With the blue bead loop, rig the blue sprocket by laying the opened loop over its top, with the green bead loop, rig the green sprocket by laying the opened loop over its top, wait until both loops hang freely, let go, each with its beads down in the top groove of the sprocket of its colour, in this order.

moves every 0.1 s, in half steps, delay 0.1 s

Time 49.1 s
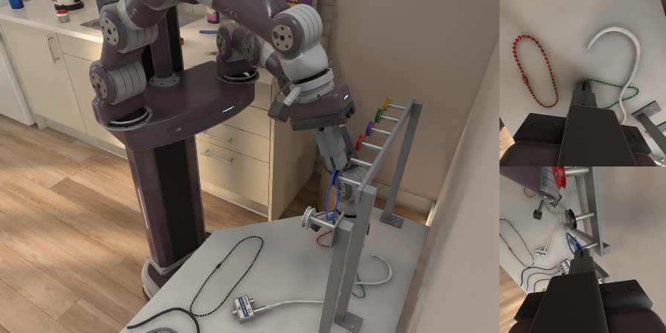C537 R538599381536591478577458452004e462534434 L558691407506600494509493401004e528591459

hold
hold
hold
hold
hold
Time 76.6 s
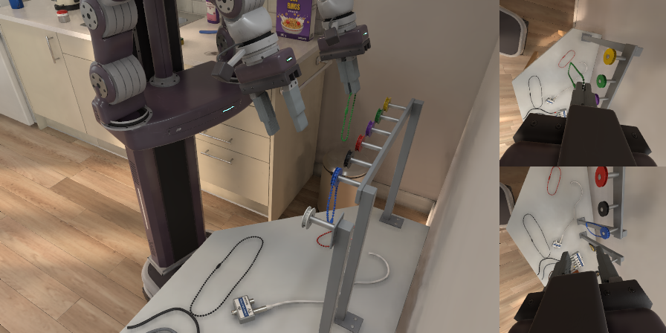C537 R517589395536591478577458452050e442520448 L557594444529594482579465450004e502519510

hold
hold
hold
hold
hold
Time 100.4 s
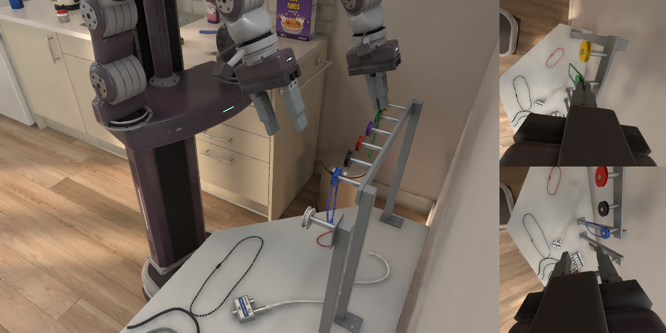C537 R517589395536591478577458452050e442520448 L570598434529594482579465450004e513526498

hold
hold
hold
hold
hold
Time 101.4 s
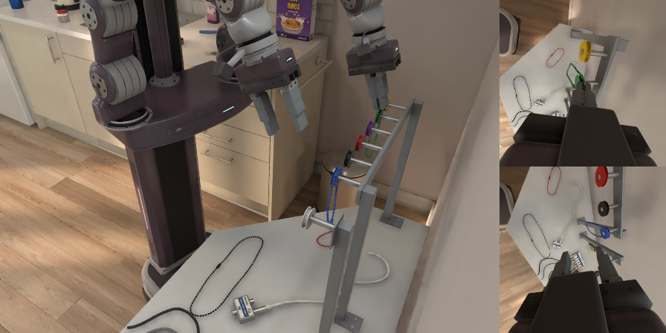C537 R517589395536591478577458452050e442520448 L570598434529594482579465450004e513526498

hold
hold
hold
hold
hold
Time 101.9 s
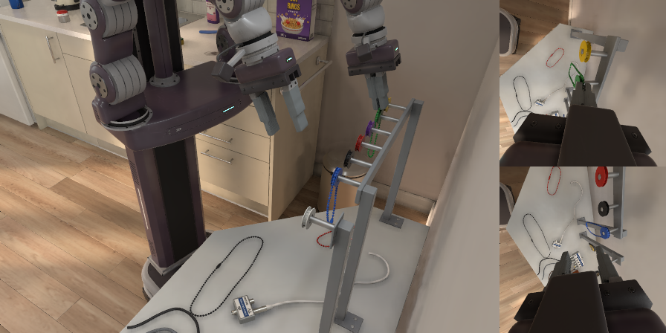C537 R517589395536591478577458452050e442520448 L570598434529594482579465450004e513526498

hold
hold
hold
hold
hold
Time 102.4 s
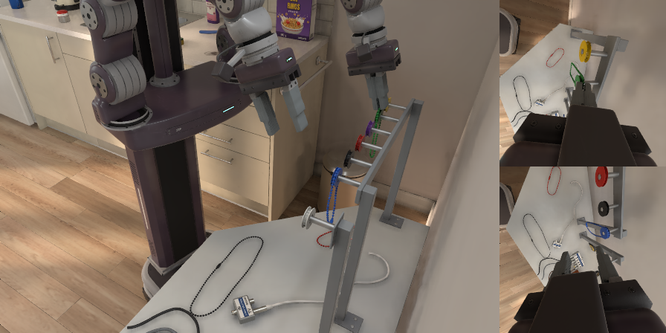C537 R517589395536591478577458452050e442520448 L570598434529594482579465450004e513526498

hold
hold
hold
hold
hold
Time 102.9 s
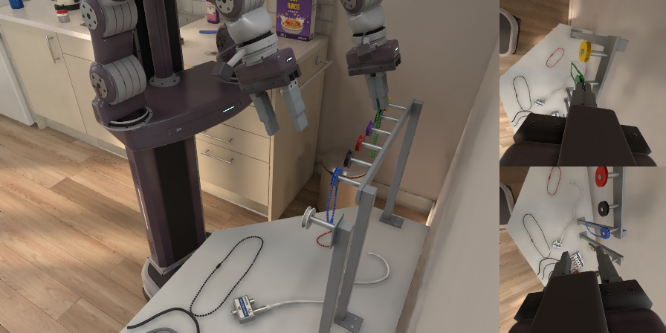C537 R517589395536591478577458452050e442520448 L570598434529594482579465450004e513526498

hold
hold
hold
hold
hold
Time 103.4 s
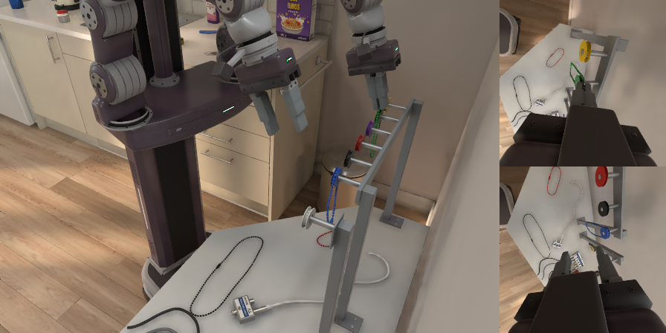C537 R517589395536591478577458452050e442520448 L570598434529594482579465450004e513526498

hold
hold
hold
hold
hold
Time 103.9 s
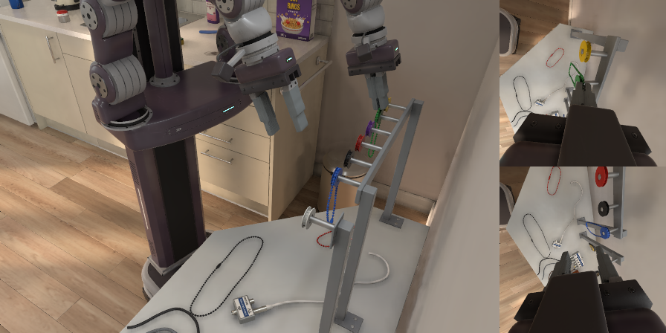C537 R517589395536591478577458452050e442520448 L570598434529594482579465450004e513526498

hold
hold
hold
hold
hold
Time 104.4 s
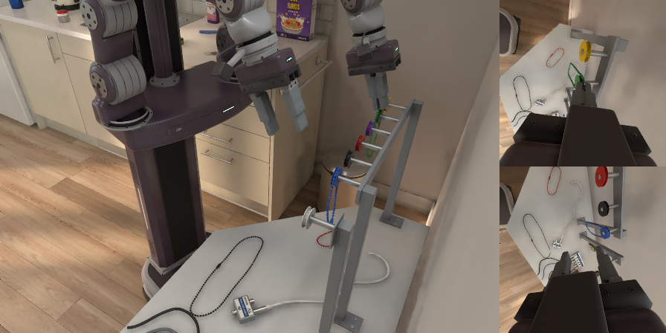C537 R517589395536591478577458452050e442520448 L570598434529594482579465450004e513526498

hold
hold
hold
hold
hold
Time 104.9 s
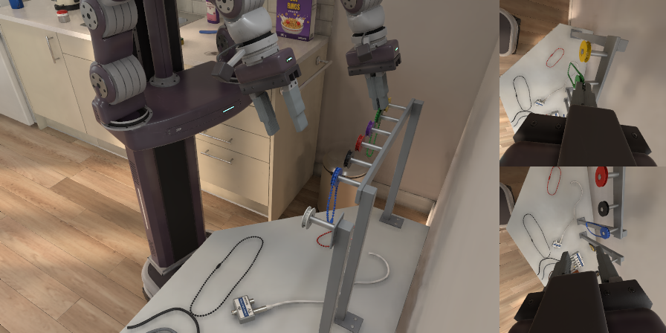C537 R517589395536591478577458452050e442520448 L570598434529594482579465450004e513526498

hold
hold
hold
hold
hold
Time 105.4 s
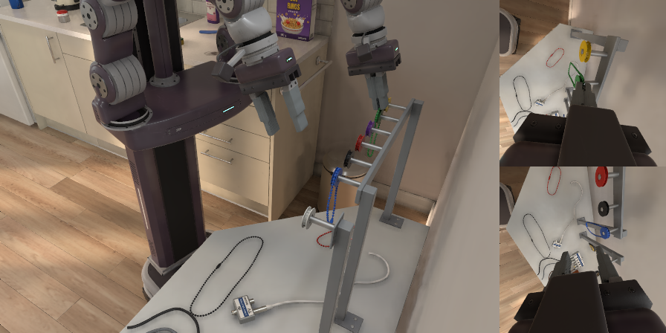C537 R517589395536591478577458452050e442520448 L570598434529594482579465450004e513526498

hold
hold
hold
hold
hold
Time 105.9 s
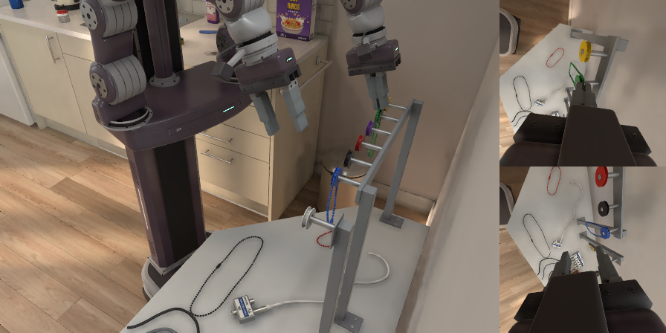C537 R517589395536591478577458452050e442520448 L570598434529594482579465450004e513526498

hold
hold
hold
hold
hold
hold
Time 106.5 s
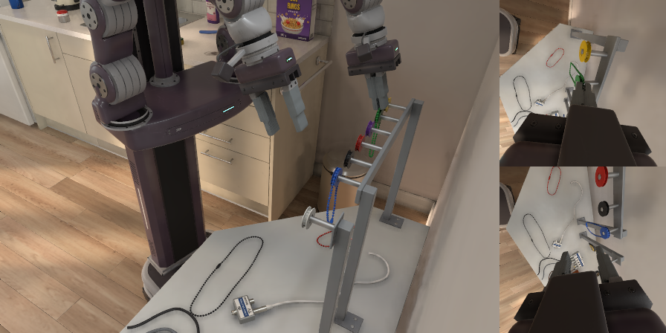C537 R517589395536591478577458452050e442520448 L570598434529594482579465450004e513526498

hold
hold
hold
hold
hold
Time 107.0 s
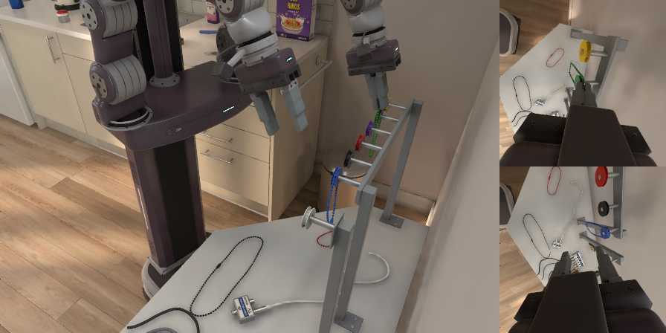C537 R517589395536591478577458452050e442520448 L570598434529594482579465450004e513526498

hold
hold
hold
hold
hold
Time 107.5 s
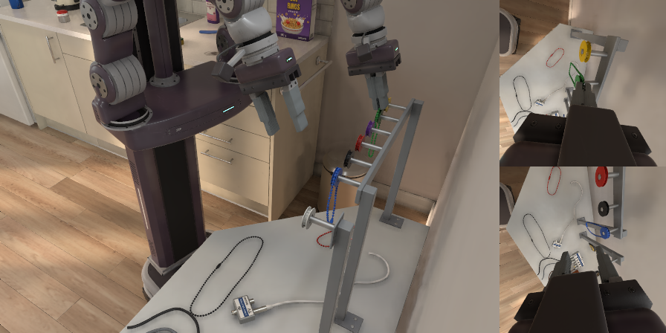C537 R517589395536591478577458452050e442520448 L570598434529594482579465450004e513526498

hold
hold
hold
hold
hold
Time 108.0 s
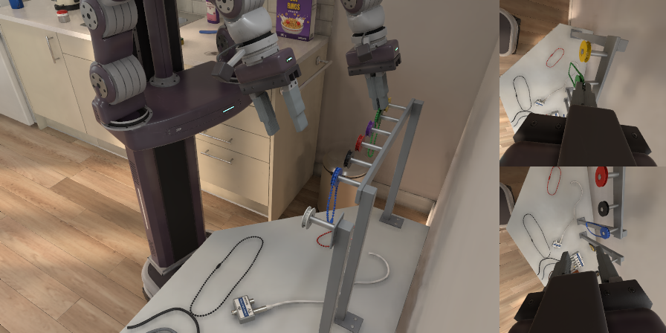C537 R517589395536591478577458452050e442520448 L570598434529594482579465450004e513526498

hold
hold
hold
hold
hold
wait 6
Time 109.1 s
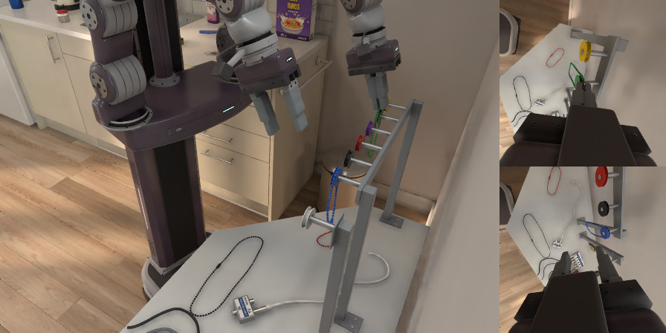C537 R517589395536591478577458452050e442520448 L570598434529594482579465450004e513526498

hold
hold
hold
hold
hold
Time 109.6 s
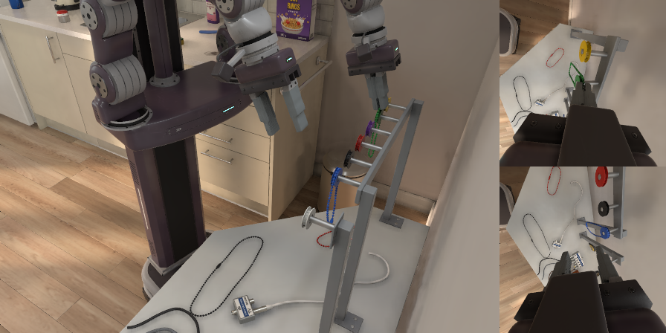C537 R517589395536591478577458452050e442520448 L570598434529594482579465450004e513526498

hold
hold
hold
hold
hold
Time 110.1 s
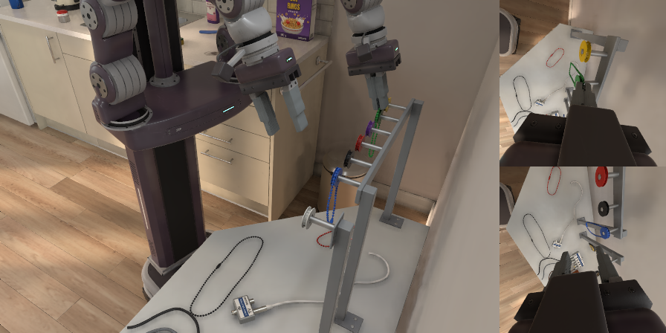C537 R517589395536591478577458452050e442520448 L570598434529594482579465450004e513526498

hold
hold
hold
hold
hold
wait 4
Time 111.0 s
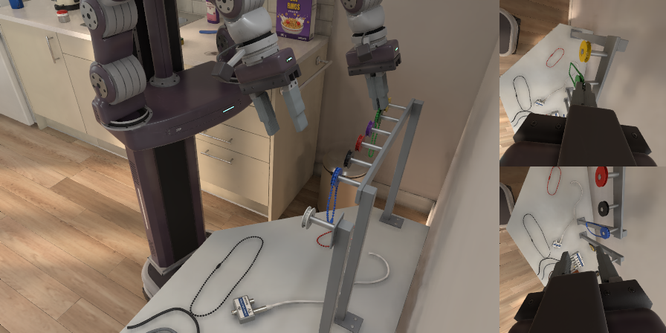C537 R517589395536591478577458452050e442520448 L570598434529594482579465450004e513526498

hold
hold
hold
hold
hold
hold
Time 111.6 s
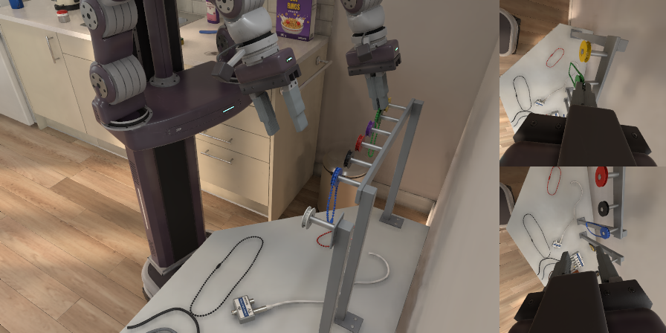C537 R517589395536591478577458452050e442520448 L570598434529594482579465450004e513526498

hold
hold
hold
hold
hold
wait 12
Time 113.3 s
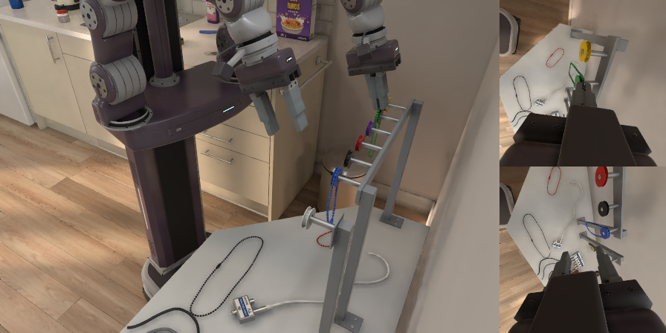C537 R517589395536591478577458452050e442520448 L570598434529594482579465450004e513526498

hold
hold
hold
hold
hold
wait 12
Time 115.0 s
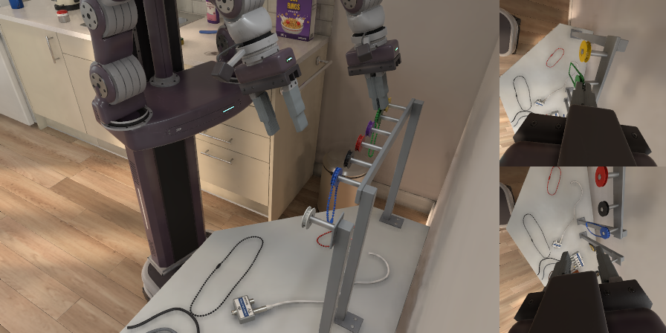C537 R517589395536591478577458452050e442520448 L570598434529594482579465450004e513526498

hold
hold
hold
hold
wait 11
L497498503500500500510
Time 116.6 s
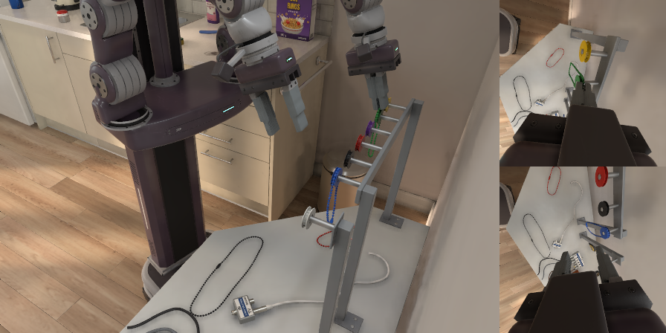C537 R517589395536591478577458452050e442520448 L570598434529594482579465450004e513526498

hold
L498498501
hold
hold
hold
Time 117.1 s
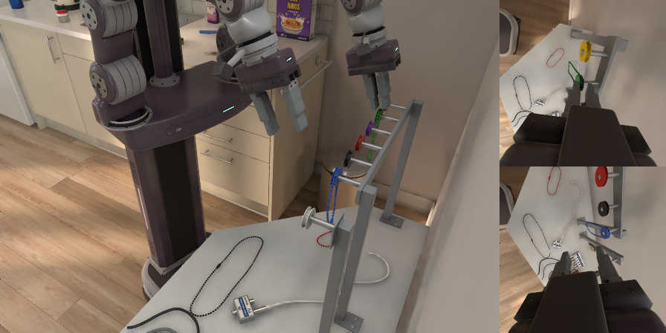C537 R517589395536591478577458452050e442520448 L570598434529594482580466450014e513526498

L497492503
L493480504
L488468508
L482464513
L469468519500500500536
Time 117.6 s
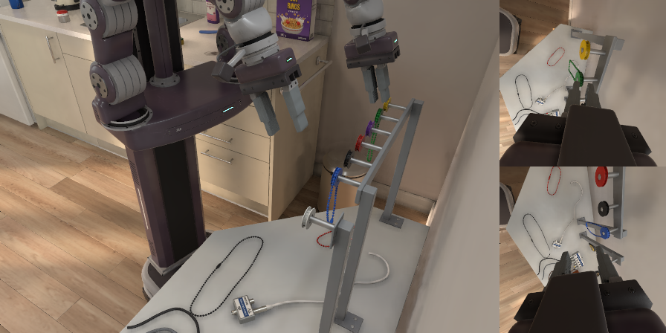C537 R517589395536591478577458452050e442520448 L569593435529594481579465450014e511524499

L449478530
L436486542
L430488544
L439490539
L454494529
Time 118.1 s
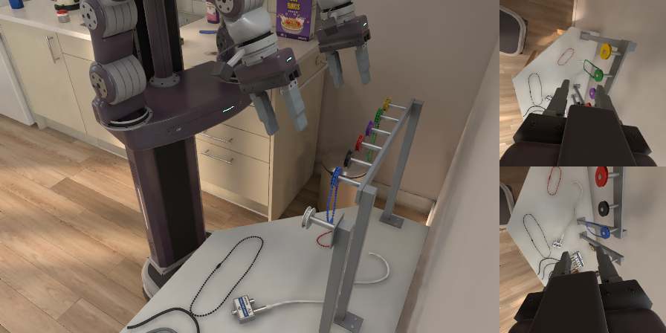C537 R517589395536591478577458452050e442520448 L554589444530593481579464450050e501519510

L472496519
hold
L497498503501500502500
hold
hold
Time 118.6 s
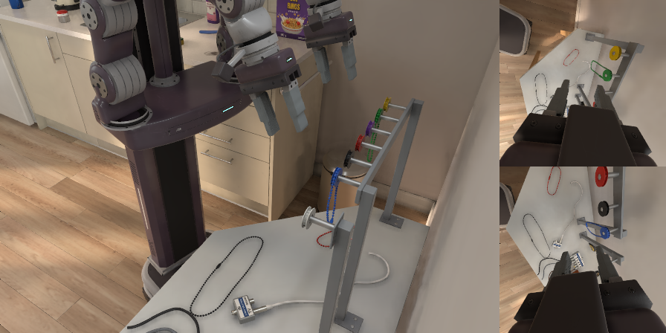C537 R517589395536591478577458452050e442520448 L549588448529594482579465450050e497517515

hold
hold
hold
hold
hold
